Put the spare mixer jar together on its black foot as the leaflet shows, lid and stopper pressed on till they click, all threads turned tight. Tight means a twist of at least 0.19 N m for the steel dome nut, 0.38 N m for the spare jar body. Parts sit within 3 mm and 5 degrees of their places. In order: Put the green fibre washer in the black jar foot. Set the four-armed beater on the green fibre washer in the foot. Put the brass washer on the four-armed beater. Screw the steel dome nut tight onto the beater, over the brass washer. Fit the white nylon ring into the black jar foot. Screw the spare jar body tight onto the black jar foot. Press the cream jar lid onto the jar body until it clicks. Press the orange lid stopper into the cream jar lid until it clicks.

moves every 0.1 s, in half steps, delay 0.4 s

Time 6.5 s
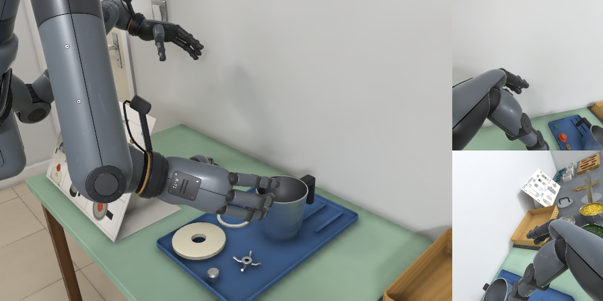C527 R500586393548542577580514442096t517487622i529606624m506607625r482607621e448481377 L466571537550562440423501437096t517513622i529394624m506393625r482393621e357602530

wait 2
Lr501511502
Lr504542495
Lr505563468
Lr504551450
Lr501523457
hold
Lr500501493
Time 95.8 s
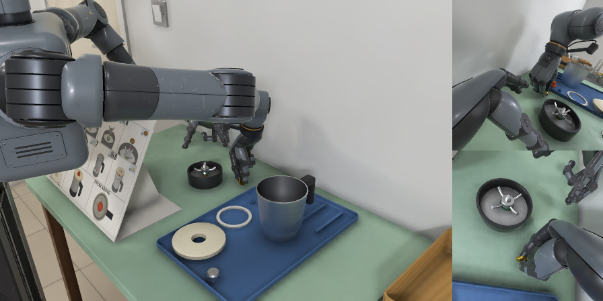C527 R506651501510590459462542582000t518538623i524554624m506544568r487541561e498563421 L479639534502556417400509504096t517513622i529394623m506393625r487460567e397551568

Rt500501500
Rt500501500i500499500
R498498500t500500499i500501500
R498496502t500499500i500502500
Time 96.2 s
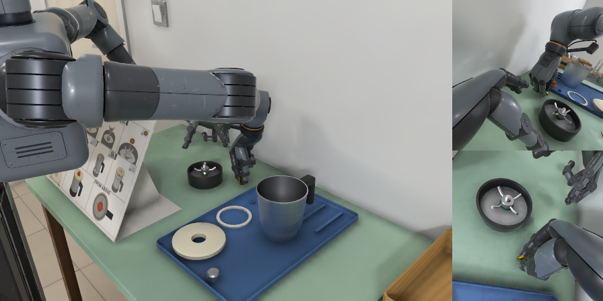C527 R506651501510590459462542582000t518539623i524554624m506544568r487541561e498563421 L479639534502556417400509504096t517513622i529394623m506393625r487460567e397551568

R498496502t500500499i500500499
R496496504t500499500i500501500
R495496506t500496500i500504500
R493496507t500490501i501510501m500500503r500500502
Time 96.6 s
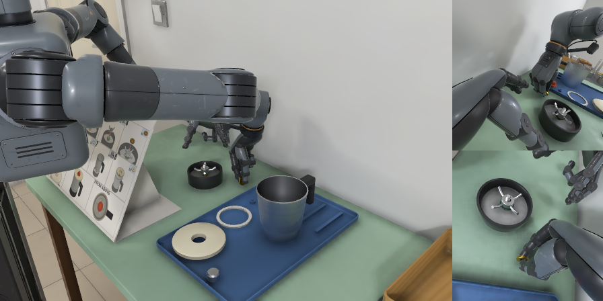C527 R506651501510590459462542582000t517538623i524555624m506544568r487541561e499563421 L479639534502556417400509504096t517513622i529394623m506393625r487460567e397551568

R491494507t500494501i501505501m500500504r500499504
R493492507t500491501i501508501m500500504r500499504
R495488506502498500500t499496500i500503500m500500503r500500503
R496486502508494503500t500491500i501508500m500500502r500500502
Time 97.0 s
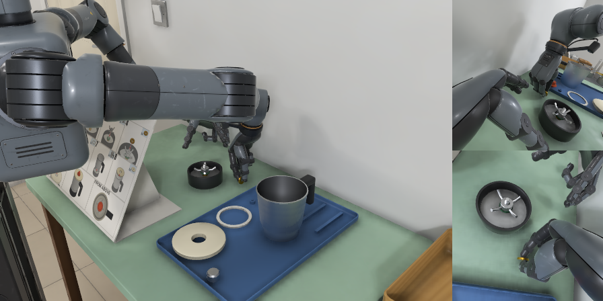C527 R505651502510590459462542582000t517536623i525558624m506544568r487541561e498562422 L479639534502556417400509504096t517513622i529394623m506393625r487460567e397551568

R498484500515490507500m500500502
R498482498521488510500t500495500r500500501
R500480496523486508500
R500480496523486508500
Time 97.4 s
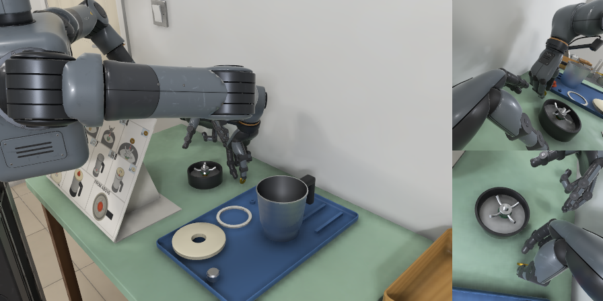C527 R503649504511591460461541582012t517527624i525566625m506544573r487540565e498562422 L479639534502556417400509504096t517513622i529394623m506393625r487460567e397551568

R500482496523486510500
R502482496523486510500
R502482496523488510500
R503484494521488508500e505508472
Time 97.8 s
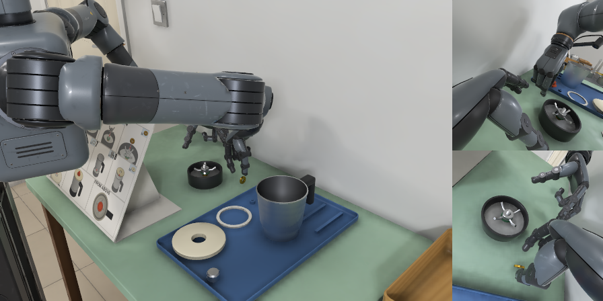C527 R503644504508597476451525583020t517521624i526572625m506544575r487540566e501562415 L479639534502556417400509504096t517513622i529394623m506393625r487460567e397551568

R500488496516490505500
R500492498508494505500
R500498498502498502500
hold
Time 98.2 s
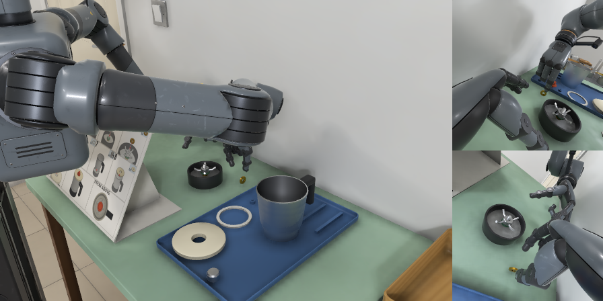C527 R503641504502600494441506581020t517521624i526572625m506544575r487540567e503565406 L479639534502556417400509504096t517513622i529394623m506393625r487460567e397551568

hold
R500500500
hold
hold
hold
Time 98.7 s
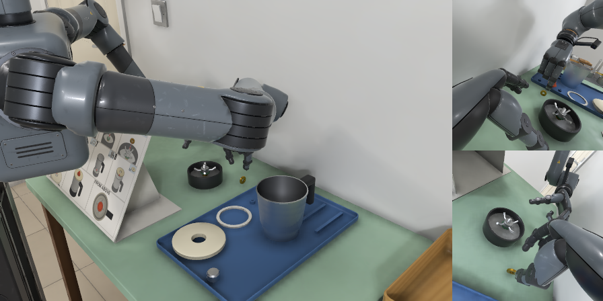C527 R503639503500600500438501579020t517521624i526572625m506544575r487540567e503566403 L479639534502556417400509504096t517513622i529394623m506393625r487460567e397551568

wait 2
Rt500496501i501506502
Rt500485502i502517502
Rt500474500i503527500
Rt500473497i502526497
Rt500481496
hold
Rt500496499
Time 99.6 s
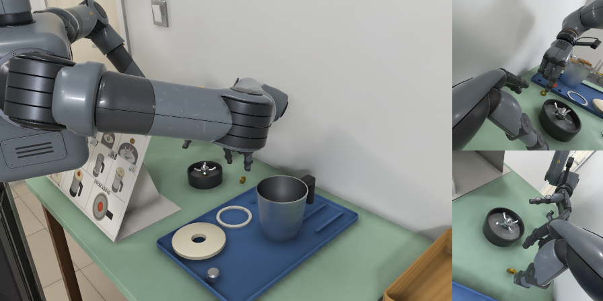C527 R503639503500600499438501579036t517511625i527584627m506544575r487540567e503566403 L479639534502556417400509504096t517513622i529394623m506393625r487460567e397551568

hold
hold
R502510498500508500500t500510502i500497501
R504520496500516500500t500516501i499492501
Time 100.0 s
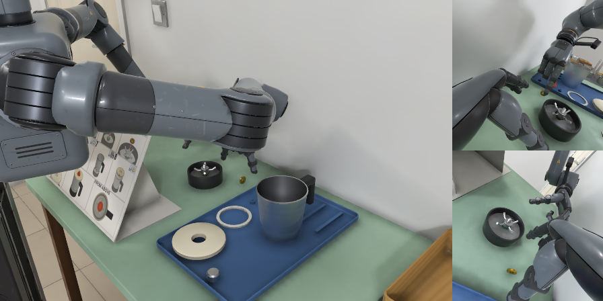C527 R503639503500600499438501579071t517487622i529605624m506544575r487540567e503566403 L479639534502556417400509504096t517513622i529394623m506393625r487460567e397551568

R507526495500518500500t500517497i499489501
R506524497500516500500t500513492i499488499
R504524496500514500500t500512486i499489494
R504524496502512500500t500511488i499488488
R506524497t500510493i499488486
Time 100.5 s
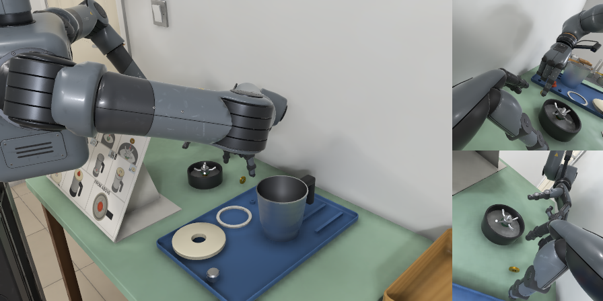C527 R504642503500600499444501583055t517499623i528599625m506544575r487540567e503567402 L479639534502556417400509504096t517513622i529394623m506393625r487460567e397551568

R506522497t500503497i499490490
R502514498t500504499i500497496
Ri500498499
Rt500501500
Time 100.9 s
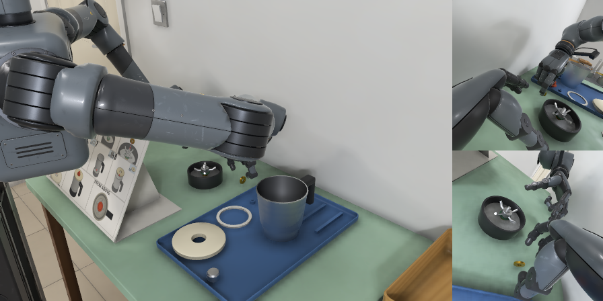C527 R505647502500600500452500588033t517514611i527584619m506544575r487540567e502569401 L479639534502556417400509504096t517513622i529394623m506393625r487460567e397551568

Rt501502500i500496499m500500498r500500498
Rt500498500i500499500m500499500r500500501
Rt500501499i500497499m500500499r500500499
R502502500t499500500i500499500m500500501r500500501
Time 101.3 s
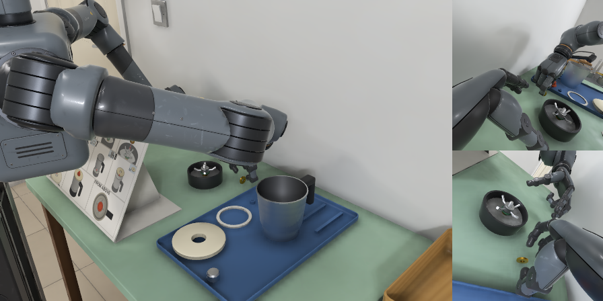C527 R506650502500600500453500588022t517520608i527575609m506544575r487540567e502571401 L479639534502556417400509504096t517513622i529394623m506393625r487460567e397551568

R501506506t500501500i500498500
R499510514i500500501
R495512514
R491514511
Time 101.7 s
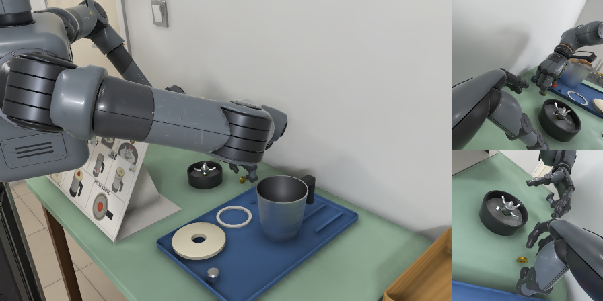C527 R506650502500600500453500588021t517521607i526572608m506544574r487540566e502571401 L479639534502556417400509504096t517513622i529394623m506393625r487460567e397551568

R491512507
R491506507
R491502507
R491502507
